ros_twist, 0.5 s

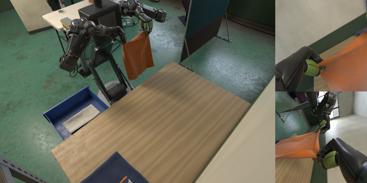R 421 -107 1229, 57 30 -77, -11 95 29, 0, tips 16 37 124, 22 50 126, 4 46 125, -13 47 122, -27 49 109. L 420 111 1195, 41 -19 -89, -91 0 -42, 0, tips 16 -36 125, 21 -52 126, 4 -51 126, -12 -47 122, -28 -49 109. Base. Camera 1214 -682 1849, -50 42 -76, 68 73 -5

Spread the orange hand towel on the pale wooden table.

right_twist: {linear: {x: 0.000, y: 0.000, z: 0.000}, angular: {x: 0.00, y: 0.00, z: 0.00}}
right_gripper: {position: 0.000}
right_thumb: {thumb_x: 0.000, thumb_y: 0.000, thumb_z: 0.000}
right_index: {index_x: 0.000, index_y: 0.000, index_z: 0.000}
right_middle: {middle_x: 0.000, middle_y: 0.000, middle_z: 0.000}
right_ring: {ring_x: 0.000, ring_y: 0.000, ring_z: 0.000}
right_little: {little_x: 0.000, little_y: 0.000, little_z: 0.000}
left_twist: {linear: {x: 0.000, y: 0.000, z: 0.000}, angular: {x: 0.00, y: 0.00, z: 0.00}}
left_gripper: {position: 0.000}
left_thumb: {thumb_x: 0.000, thumb_y: 0.000, thumb_z: 0.000}
left_index: {index_x: 0.000, index_y: 0.000, index_z: 0.000}
left_middle: {middle_x: 0.000, middle_y: 0.000, middle_z: 0.000}
left_ring: {ring_x: 0.000, ring_y: 0.000, ring_z: 0.000}
left_little: {little_x: 0.000, little_y: 0.000, little_z: 0.000}
cmd_vel: {linear: {x: 0.000, y: 0.000}, angular: {z: 0.000}}
